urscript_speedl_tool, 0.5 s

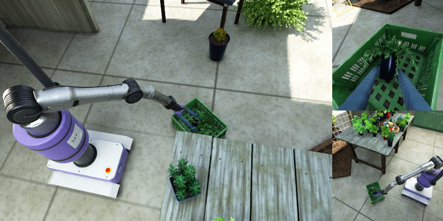R 132 1827 859, 54 84 -6, -41 20 -89, 80. Camera 1888, -7 87 48, 100 8 0

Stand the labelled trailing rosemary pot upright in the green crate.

speedl(in_tool([-0.016, -0.004, -0.006, 0.00, -0.02, -0.10]), a=5)
rq_move(155)
